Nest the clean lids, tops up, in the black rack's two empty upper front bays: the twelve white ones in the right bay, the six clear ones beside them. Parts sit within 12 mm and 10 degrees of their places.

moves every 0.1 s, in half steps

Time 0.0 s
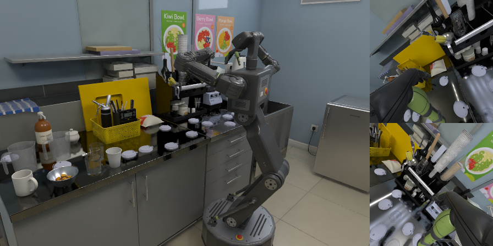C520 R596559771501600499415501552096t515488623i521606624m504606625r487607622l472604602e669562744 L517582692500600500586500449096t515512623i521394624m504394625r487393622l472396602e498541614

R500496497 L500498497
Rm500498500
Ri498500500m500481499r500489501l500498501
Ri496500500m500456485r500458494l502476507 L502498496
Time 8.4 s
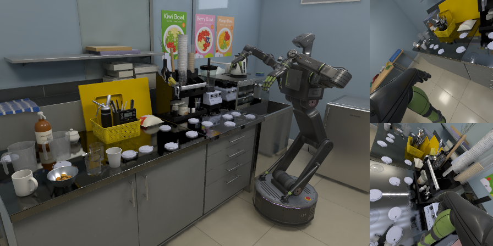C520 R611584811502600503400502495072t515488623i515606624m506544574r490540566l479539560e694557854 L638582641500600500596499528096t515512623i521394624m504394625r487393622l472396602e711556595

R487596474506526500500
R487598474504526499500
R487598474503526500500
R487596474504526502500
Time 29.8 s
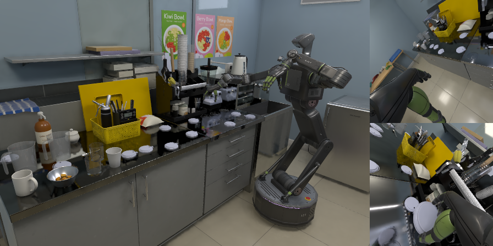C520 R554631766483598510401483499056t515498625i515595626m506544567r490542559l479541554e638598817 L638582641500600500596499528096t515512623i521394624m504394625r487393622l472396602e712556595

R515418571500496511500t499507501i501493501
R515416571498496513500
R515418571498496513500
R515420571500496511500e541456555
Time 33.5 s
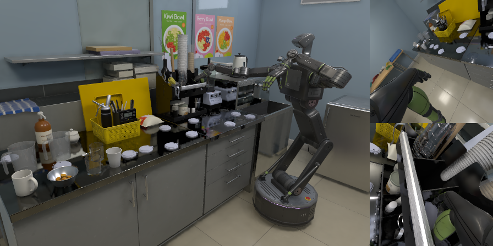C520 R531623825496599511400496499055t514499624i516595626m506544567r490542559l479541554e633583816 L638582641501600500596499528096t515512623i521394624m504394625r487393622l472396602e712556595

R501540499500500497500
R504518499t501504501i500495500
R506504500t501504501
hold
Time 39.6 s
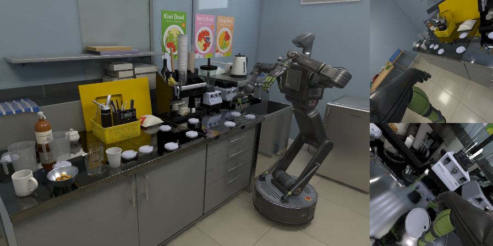C520 R621662813505600508420499559066t515491624i515602625m506544574r490540566l479539559e674576851 L638582641500600500596499528096t515512623i521394624m504394625r487393622l472396602e711556595

R507522502
hold
hold
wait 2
R500498500
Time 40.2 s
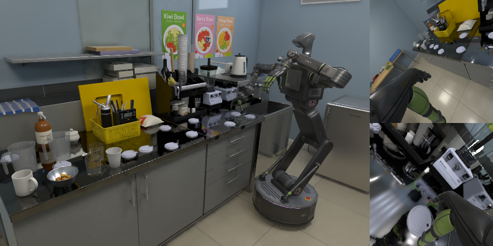C520 R622665813506599509420499560066t515491624i515602625m506544574r490540566l479539559e674577850 L638582641500600500596499528096t515512623i521394624m504394625r487393622l472396602e711556595

R499498501
hold
hold
hold
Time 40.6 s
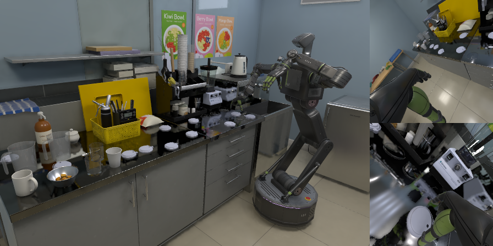C520 R621665813506599509420499560066t515491624i515602625m506544574r490540566l479539559e674577850 L638582641501600500596499528096t515512623i521394624m504394625r487393622l472396602e711556595

R503510500t500496499i500504499
R506524500
R506536500
R507540499
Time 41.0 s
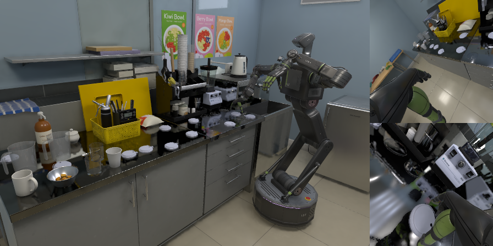C520 R622672813505599509420499560072t515488623i515605624m506544574r490540566l479539559e673581850 L638582641501600500596499528096t515512623i521394624m504394625r487393622l472396602e711556595

R504536499
R501526499
R503512500
hold
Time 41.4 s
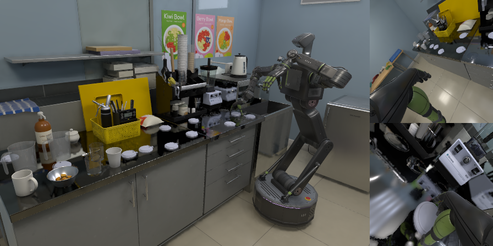C520 R622676813506599509420499560072t515487623i515606624m506544574r490540566l479539559e672585849 L638582641501600500596499528096t515512623i521394624m504394625r487393622l472396602e711556595

hold
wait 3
R503496500t500513502i500486502
Rt500516502i500484502
R500496500t500510502i500495502
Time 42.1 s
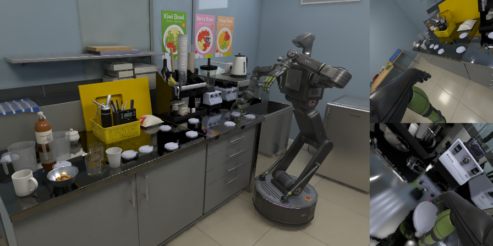C520 R622676813506599508420500560059t514495624i515595625m506544574r490540566l479539559e672584849 L638582641500600500596499528096t515512623i521394624m504394625r487393622l472396602e711556595

Rt501507501i500495501m500500499r500500499l500501499
Ri500493501m500500497r500500497l500501498
Rt501506501i500494500l501500497
R501496501t501506501m500500497r500500497l501500497
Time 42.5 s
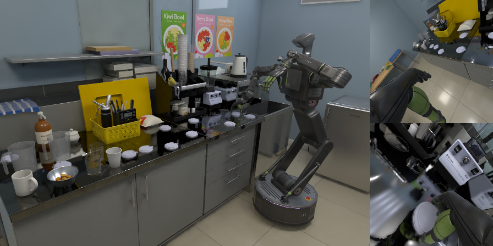C520 R622676813506599509420500560058t514496624i515594626m506544572r490540563l479539557e672584849 L638582641500600500596499528096t515512623i521394624m504394625r487393622l472396602e711556595

R503486500m500500497r500500497
R501470499m500500497l500501498
R494438497t500506501m500500497r500501498
R485412495499498501500
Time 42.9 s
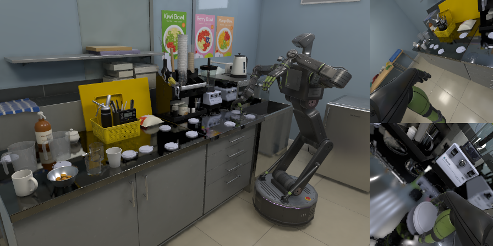C520 R621669813505599509420499560057t515497625i515595626m506544568r490541561l479540554e673580850 L638582641501600500596499528096t515512623i521394624m504394625r487393622l472396602e711556595

R471402489500490506500
R457402486503482509500
R442408483504476510500
R431414480503474511500
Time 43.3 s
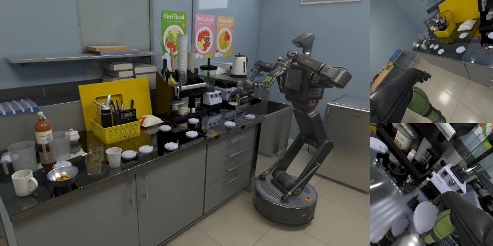C520 R612649811499599510413494550057t515498625i515595626m506544567r490541560l479540554e675571851 L638582641500600500596499528096t515512623i521394624m504394625r487393622l472396602e711556595

R427418478504474513500
R427420478504476513500
R427420478502476514500
R426420479502474514500
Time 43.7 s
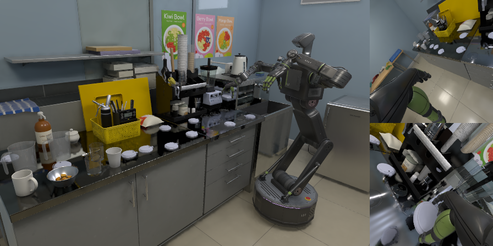C520 R594631806488599511407485532057t515498625i515595626m506544567r490541560l479540554e673572850 L638582641501600500596499528096t515512623i521394624m504394625r487393622l472396602e711556595

R426422479504474513500
R427420478504474513500t499505501i501495501m500500499r500501499l500501499
R427420478504474513500e466524485
R426420479502474514500
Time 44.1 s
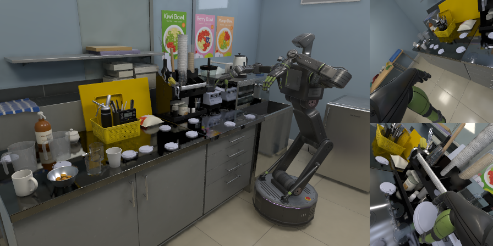C520 R577615801477597510404476513057t514497625i516595626m506544566r490542559l478541553e667578848 L638582641500600500596499528096t515512623i521394624m504394625r487393622l472396602e711556595

R423422488502474514500
R419428499504476513500
R415438520503482503500
R411450540503490492500
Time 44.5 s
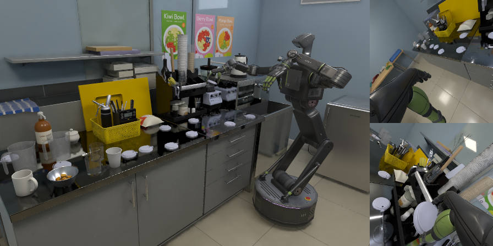C520 R559600801469595507405470496057t514497625i516595626m506544566r490542559l478541553e657583842 L638582641500600500596500528096t515512623i521394624m504394625r487393622l472396602e711556595

R412464558503498483500
R419478568503502480500
R433488566502504482500
R443492559503504483500
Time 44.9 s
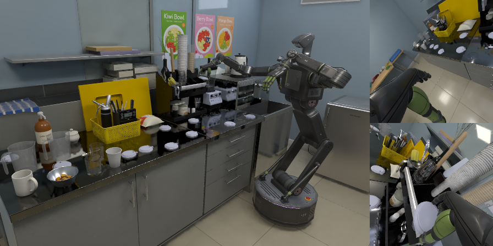C520 R541594815483598508402483495057t514497625i516595626m506544566r490542559l478541553e641581828 L638582641501600500596499528096t515512623i521394624m504394625r487393622l472396602e711556595

R452492554503504486500
R463492543503504489500t501505500i499494500
R475496529504502493500
R490498515
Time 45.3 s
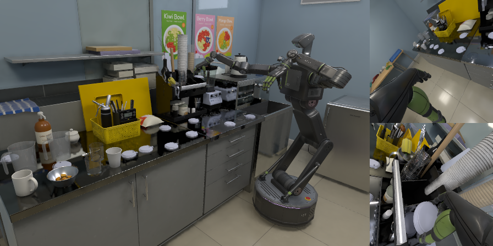C520 R532593824492599509400492496057t514497624i515594625m506544566r490542559l478541553e631571815 L638582641500600500596499528096t515512623i521394624m504394625r487393622l472396602e712556595

R500498506503502500500
hold
hold
hold
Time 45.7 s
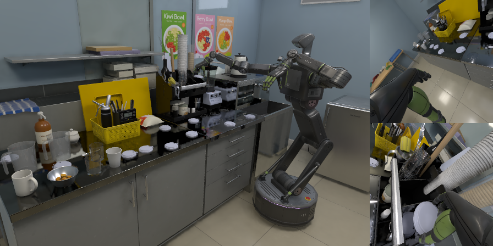C520 R531593824492599511400492497057t515497624i515594625m506544566r490542559l478541553e631570814 L638582641500600500596500528096t515512623i521394624m504394625r487393622l472396602e712556595

hold
R506498500
R507498499
hold
